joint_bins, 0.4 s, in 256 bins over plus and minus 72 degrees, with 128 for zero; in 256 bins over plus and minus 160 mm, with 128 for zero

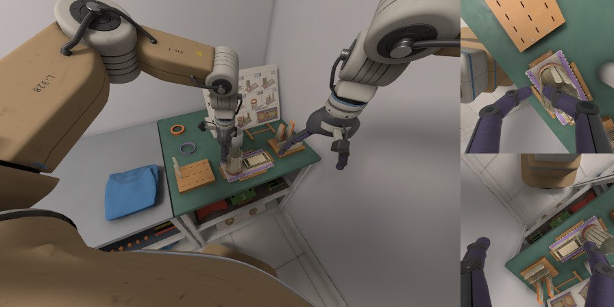R joints 125 3 -111 86 -74 35 82, 399 -95 267, 0 0 -100, 0 100 0, 126, tips 0 -74 146, 0 74 147. L joints 109 11 -118 85 -67 20 -6, 432 155 144, -1 0 -100, 98 19 -1, 13, tips 0 15 146, 0 -15 146. Torso joints 522. Base. Head 19 50. Camera 94 24 587, 61 21 -77, 32 -95 0

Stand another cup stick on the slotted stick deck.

128 128 128 128 128 128 128 255 128 128 128 128 128 128 133 159 128 162 127 117 152 27 128 128 128 128 128 128 129 128 128 128 128 128
